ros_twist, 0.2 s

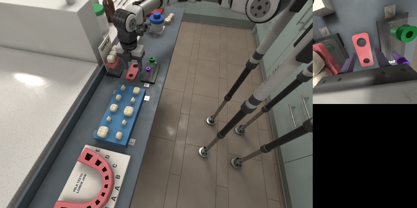R 681 216 890, 0 0 -100, -99 -11 0, 56. Base. Camera 378 669 1403, 21 -50 -84, -93 -37 -1

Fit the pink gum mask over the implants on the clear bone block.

twist: {linear: {x: 0.000, y: 0.001, z: -0.052}, angular: {x: 0.00, y: 0.00, z: 0.00}}
gripper: {position: 0.056}
cmd_vel: {linear: {x: 0.000, y: 0.000}, angular: {z: 0.00}}
